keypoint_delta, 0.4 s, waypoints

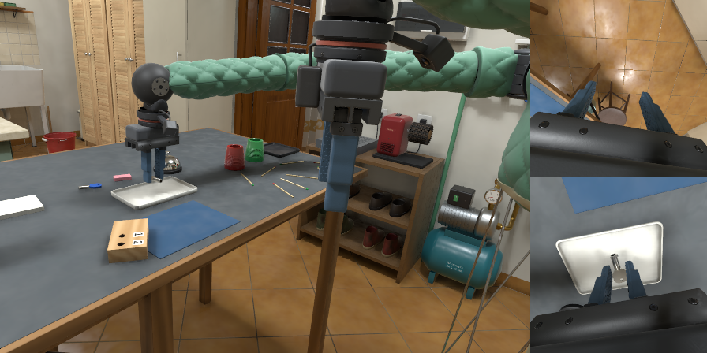R -241 299 793, -3 100 -1, -61 -3 -79, 22. L 77 127 346, 1 100 0, -7 0 -100, 68. Camera 349, 2 34 94, 100 -7 0

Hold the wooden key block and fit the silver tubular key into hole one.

R521485459444498481476490477 L499500500505499553497499447
